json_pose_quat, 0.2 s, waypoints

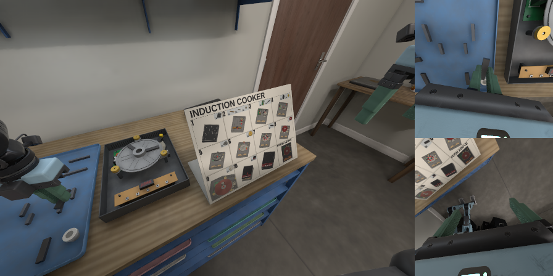R 402 -420 1155, 0 0 -100, 0 -100 0, 110. L 427 352 950, 0 0 -100, 8 -100 0, 13. Base. Camera 203 -11 1306, 75 -10 -65, -13 -99 0
{"right": {"position": [0.402, -0.420, 1.155], "rotation": [0.001, 1.000, 0.000, 0.000], "gripper": 0.110}, "left": {"position": [0.427, 0.352, 0.950], "rotation": [0.002, 0.999, 0.041, 0.000], "gripper": 0.013}, "base": [0.000, 0.000, 0.000]}

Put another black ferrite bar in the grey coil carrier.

{"right": {"rotation": [0.000, 1.000, 0.000, 0.000]}, "left": {"position": [0.465, 0.311, 0.951], "rotation": [0.001, 1.000, 0.002, 0.000], "gripper": 0.000}}
